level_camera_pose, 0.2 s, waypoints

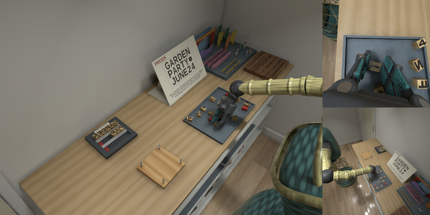R 327 1101 983, -36 90 -23, -54 0 84, 38. Base. Camera 1149, 0 71 71, 100 -1 0
R582775496464590477446500584038 B500500500

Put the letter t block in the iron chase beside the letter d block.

R582776496464590477446500584023
